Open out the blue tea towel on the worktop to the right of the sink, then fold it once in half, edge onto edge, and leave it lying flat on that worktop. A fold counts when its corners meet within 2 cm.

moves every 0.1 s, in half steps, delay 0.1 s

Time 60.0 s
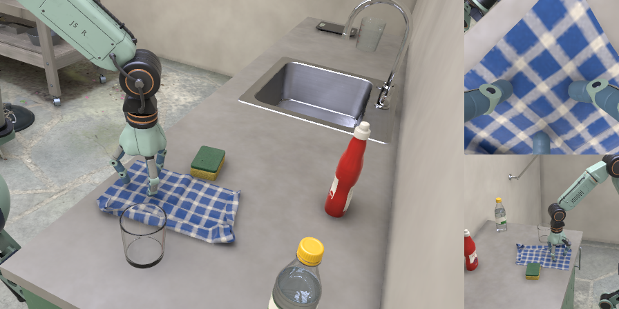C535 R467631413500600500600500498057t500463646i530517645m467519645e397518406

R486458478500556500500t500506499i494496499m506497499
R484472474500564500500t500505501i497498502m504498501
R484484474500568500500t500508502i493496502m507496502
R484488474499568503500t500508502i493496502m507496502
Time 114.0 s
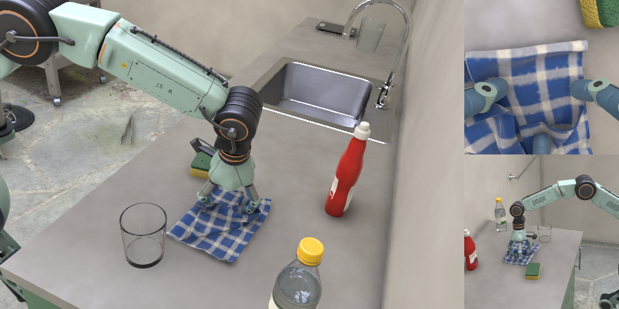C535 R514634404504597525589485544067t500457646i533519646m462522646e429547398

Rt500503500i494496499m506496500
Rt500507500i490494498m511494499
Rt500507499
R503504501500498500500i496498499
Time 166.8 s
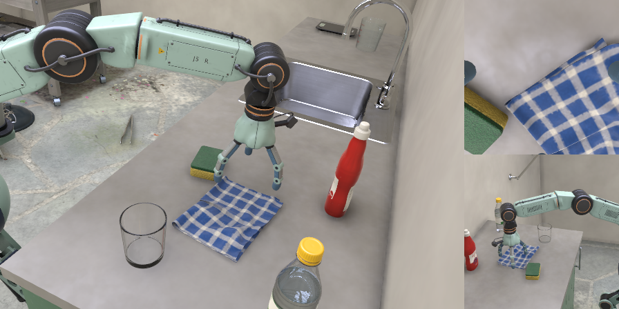C535 R524625420498600505496505400131t500427647i564537646m437537647e437559412

R502500504500498500500
hold
hold
R504514500503498501500t500510500i491494500m508495500
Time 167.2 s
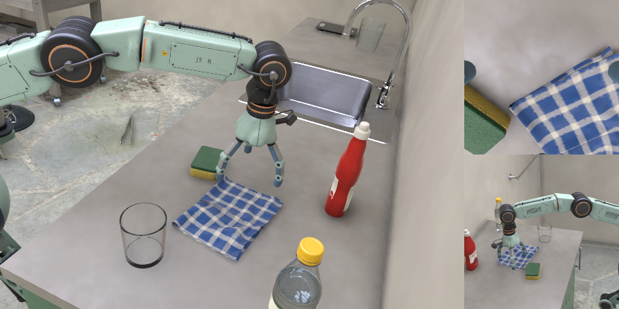C535 R524625422498600505498505400131t500427647i564537646m437537647e439562413

R506526499503496501500t500511500i489493500m509494500
R506530499503496501500t500510500i490494500m509494500
R504522500t500506500i489494500m509494500
R503514501500498500500t500504500i490494500m510495500
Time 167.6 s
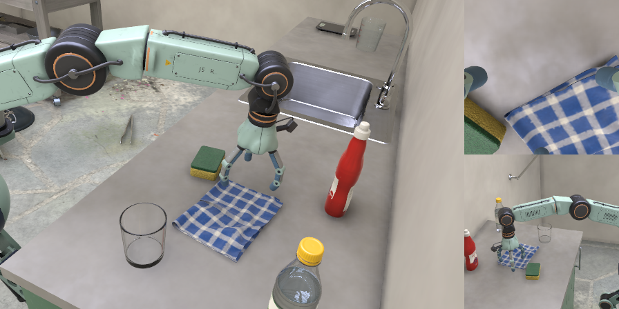C535 R525630422497600507501507400108t500438647i553531646m446531647e440565413

Rt500504500i495497500m509495500
Rt500506500i496497500m504498500
Rt500508500m503498500
Rt500499500i495497500m504497500
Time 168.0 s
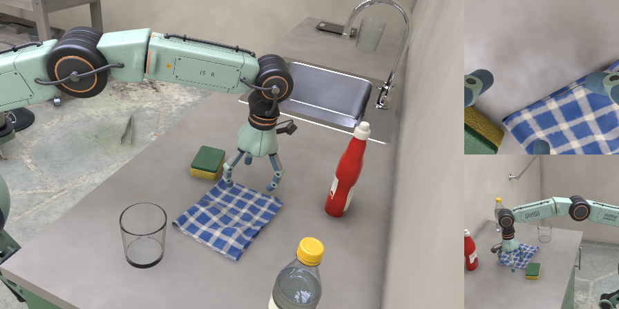C535 R526631422497600507501507400091t500444647i545526647m455526647e441567413

Rt500498500i499500500m501500500
Rt500502500m501500500
Rt500505500
hold
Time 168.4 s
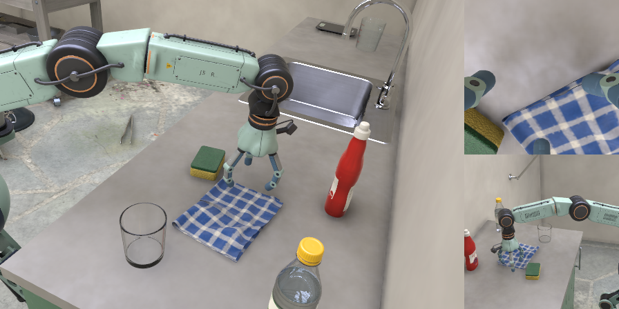C535 R526631422497600507501507400087t500446647i543525647m457525647e441567413

Rt500505499i493496499m507496499
Rt500501500i500500501m499500500
Ri501501500m498501500
Rt500499500
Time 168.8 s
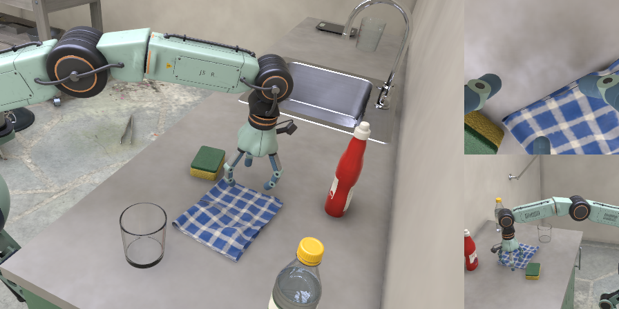C535 R526631422497600507501507400081t500450647i541524647m459524647e441567413

R500506500
R500516500
R500522500
R502522499
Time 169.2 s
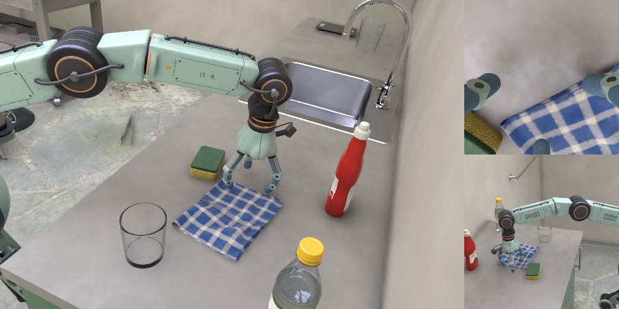C535 R526633422497600507501507400085t500450647i543525646m456525647e441567413

R500516500
hold
hold
R500506500i500500501
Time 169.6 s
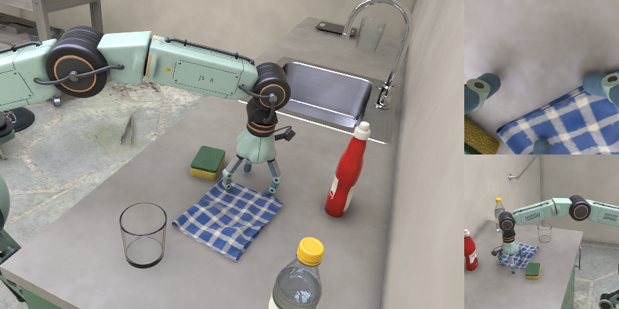C535 R526635422498600506501506400085t500450647i543525646m456525647e441567413

Rt500498500i503501501m498501500
R495506504501504502500t500493500i508504501m494503500
R491506510503510501500i509505501
R493506509503510501500i509505501
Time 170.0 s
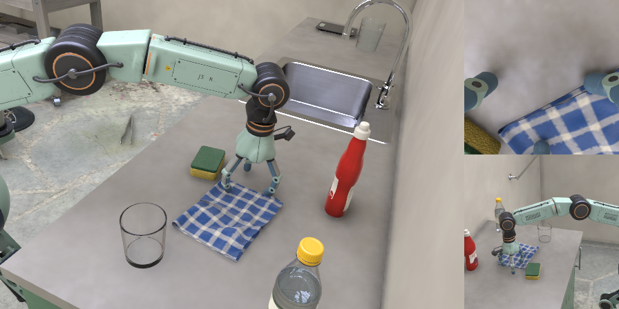C535 R525635422498600506499506400092t500445647i546526646m453527647e440565413

R497506503i507504501
R498506501i506503500
hold
Ri503502500
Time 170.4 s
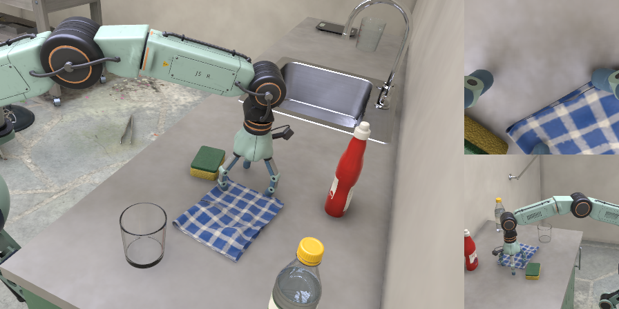C535 R525635423499600507496507400100t500443647i552529647m451528647e439563413

hold
R500508500500500500500i501501500
Ri500501500
hold
